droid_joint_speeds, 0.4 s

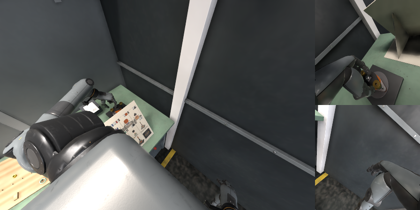R joints -47 17 -27 123 -22 -39 30, 292 -198 834, 1 1 -100, 100 0 1, 96, tips 17 -13 122, 29 106 123, 6 107 125, -18 107 121. L joints -37 47 37 92 93 -70 -67, 255 621 929, -1 0 -100, -89 46 1, 19, tips 17 -22 124, 26 -71 125, 6 -44 75, -13 -40 66. Torso joints 796. Base. Head 40 52. Camera 107 49 1544, 48 40 -78, 64 -77 0

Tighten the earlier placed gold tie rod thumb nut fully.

[0.00, 0.00, 0.00, 0.00, 0.00, 0.00, 0.00, 0.00, 0.000, 0.000, 0.000, 0.000, 0.000, 0.000, 0.000, 0.000, 0.000, 0.000, 0.000, 0.000, -0.06, -0.10, 0.01, 0.06, -0.08, 0.13, 0.09, 0.80, 0.000, 0.000, 0.000, 0.000, 0.000, 0.000, 0.000, 0.000, 0.000, 0.000, 0.000, 0.000, 0.000, 0.000, 0.000, 0.000, 0.00, 0.00]
